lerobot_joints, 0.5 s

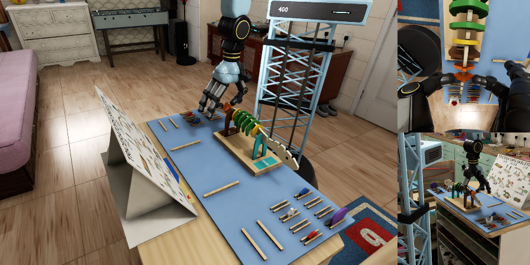R joints 20 50 1 132 10 -4 3, 486 -153 920, 4 -2 -100, 84 -55 4, 34, tips 0 -30 158, 30 96 176, 0 27 160, -30 95 176. Torso joints 728. Base. Camera 1263 129 1348, -74 -38 -56, -46 89 -1
{"j1.pos": 20.4, "j2.pos": 49.5, "j3.pos": 0.8, "j4.pos": 131.8, "j5.pos": 10.4, "j6.pos": -4.0, "j7.pos": 2.7, "grip.pos": 22, "thumb_x.pos": 0.0, "thumb_y.pos": -29.8, "thumb_z.pos": 158.0, "index_x.pos": 30.3, "index_y.pos": 95.7, "index_z.pos": 175.6, "middle_x.pos": 0.0, "middle_y.pos": 27.1, "middle_z.pos": 160.3, "ring_x.pos": -30.3, "ring_y.pos": 94.8, "ring_z.pos": 176.5, "t1.pos": 727.6, "forward.pos": 0.0, "left.pos": 0.0, "turn_left.pos": 0.0}

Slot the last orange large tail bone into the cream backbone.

{"j1.pos": 20.7, "j2.pos": 51.2, "j3.pos": 1.1, "j4.pos": 131.2, "j5.pos": 10.3, "j6.pos": -5.1, "j7.pos": 2.7, "grip.pos": 12, "thumb_x.pos": 0.0, "thumb_y.pos": -25.0, "thumb_z.pos": 155.9, "index_x.pos": 30.3, "index_y.pos": 95.7, "index_z.pos": 175.4, "middle_x.pos": 0.0, "middle_y.pos": 19.2, "middle_z.pos": 157.6, "ring_x.pos": -30.3, "ring_y.pos": 94.4, "ring_z.pos": 176.6, "t1.pos": 727.6, "forward.pos": -0.1, "left.pos": 0.0, "turn_left.pos": 0.0}
